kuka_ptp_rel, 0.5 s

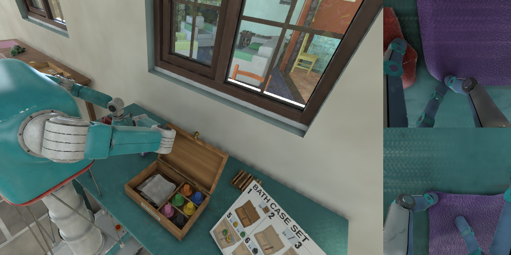R joints 59 23 -83 80 64 -70 27, 423 -79 14, 1 2 -100, 71 70 2, 39, tips 0 -26 123, 96 0 108, 0 26 123, -93 0 112. L joints 52 27 -73 86 -122 80 23, 418 112 28, 0 1 -100, 71 -70 -1, 0, tips 0 5 123, 75 0 122, 0 -6 123, -75 0 122. Torso joints 554. Base. Camera -80 -699 811, 67 42 -61, 59 -80 10

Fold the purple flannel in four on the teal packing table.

R: PTP_REL {A1 0.29, A2 -0.96, A3 0.25, A4 -1.76, A5 0.41, A6 0.06, A7 -0.88}
R: GRIP(23.4)
R: SET_thumb({thumb_x 0.0, thumb_y 5.5, thumb_z -0.5})
R: SET_middle({middle_x 0.0, middle_y -6.3, middle_z -0.2})
